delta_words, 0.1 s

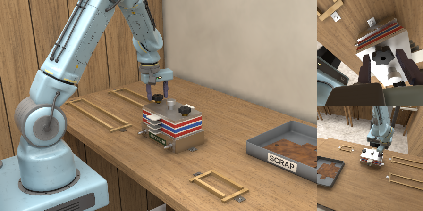R -50 494 1424, 0 100 0, 95 0 33, 47. Base. Camera 634, -2 35 94, 100 5 0

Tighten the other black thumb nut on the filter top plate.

R right 5 near 9 ccw 27
